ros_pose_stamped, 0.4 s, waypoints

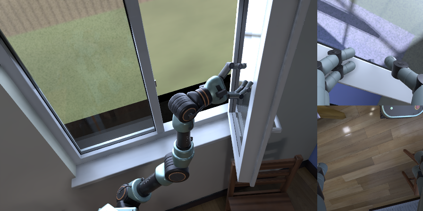R 313 -326 1039, 0 0 -100, 0 100 0, 126, tips 0 -75 146, 12 74 147, -12 74 147. L 568 377 1661, 87 48 5, -22 31 92, 44, tips 0 31 145, 12 -30 146, -12 -30 147. Camera 373 -221 2123, -12 72 -68, 99 3 -15
right_pose: {position: {x: 0.3134, y: -0.3264, z: 1.0387}, orientation: {x: 0.001, y: -1.000, z: 0.000, w: 0.001}}
right_gripper: {position: 0.1261}
right_thumb: {thumb_x: 0.0000, thumb_y: -0.0749, thumb_z: 0.1456}
right_index: {index_x: 0.0115, index_y: 0.0736, index_z: 0.1467}
right_middle: {middle_x: -0.0115, middle_y: 0.0736, middle_z: 0.1467}
left_pose: {position: {x: 0.5676, y: 0.3765, z: 1.6615}, orientation: {x: 0.229, y: 0.652, z: 0.540, w: 0.480}}
left_gripper: {position: 0.0437}
left_thumb: {thumb_x: 0.0000, thumb_y: 0.0307, thumb_z: 0.1453}
left_index: {index_x: 0.0115, index_y: -0.0301, index_z: 0.1462}
left_middle: {middle_x: -0.0115, middle_y: -0.0301, middle_z: 0.1466}

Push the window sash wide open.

right_pose: {position: {x: 0.3137, y: -0.3263, z: 1.0386}, orientation: {x: 0.001, y: -1.000, z: 0.000, w: 0.000}}
left_pose: {position: {x: 0.6076, y: 0.3655, z: 1.6620}, orientation: {x: 0.224, y: 0.631, z: 0.564, w: 0.483}}
left_gripper: {position: 0.0438}
left_thumb: {thumb_x: 0.0000, thumb_y: 0.0312, thumb_z: 0.1460}
left_index: {index_x: 0.0115, index_y: -0.0305, index_z: 0.1469}
left_middle: {middle_x: -0.0115, middle_y: -0.0307, middle_z: 0.1467}
